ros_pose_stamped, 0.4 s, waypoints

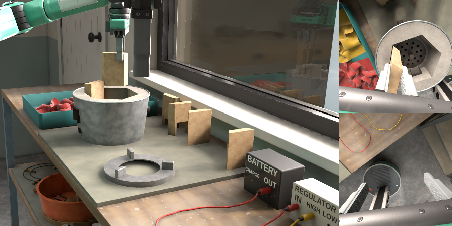R 497 -293 399, 0 0 -100, 0 -100 0, 110. L 440 576 263, 0 0 -100, -9 -100 0, 20. Base. Camera 488 -933 507, 8 96 -28, 100 -7 3
right_pose: {position: {x: 0.4966, y: -0.2931, z: 0.3991}, orientation: {x: 1.000, y: 0.000, z: -0.001, w: 0.000}}
right_gripper: {position: 0.1100}
left_pose: {position: {x: 0.4399, y: 0.5761, z: 0.2629}, orientation: {x: -0.999, y: 0.047, z: -0.001, w: 0.001}}
left_gripper: {position: 0.0195}
base: {forward: 0.0000, left: 0.0000, turn_left: 0.000}

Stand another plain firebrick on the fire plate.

right_pose: {position: {x: 0.4964, y: -0.2934, z: 0.3991}, orientation: {x: 1.000, y: 0.000, z: -0.001, w: -0.001}}
left_pose: {position: {x: 0.4377, y: 0.5761, z: 0.2276}, orientation: {x: -0.999, y: 0.047, z: 0.000, w: 0.001}}
left_gripper: {position: 0.0000}
